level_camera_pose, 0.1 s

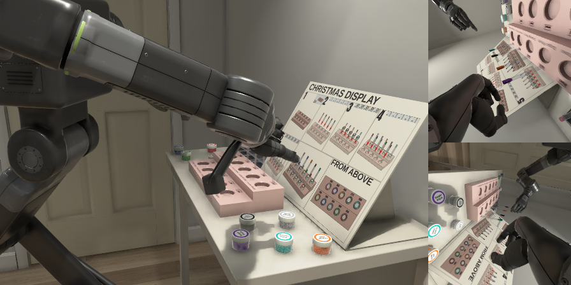R 126 189 611, 77 50 40, -47 0 89, 12, tips 15 28 124, 15 66 126, 6 44 74, -10 41 65, -22 39 59. L 119 193 991, 89 42 19, -22 0 98, 1, tips 18 -34 106, 18 -58 107, 6 -43 74, -10 -40 66, -21 -39 60. Base. Camera 367, 0 26 96, 100 0 0
R531547403577550540453500589012t500500500i500500500m500500500r500500500l500500500 L530548498589542519478500598001t500500500i500500500m500500500r500500500l500500500 B500500500

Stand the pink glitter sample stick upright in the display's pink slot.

R532547403577550540453500589012 L533551503580557517479500598001
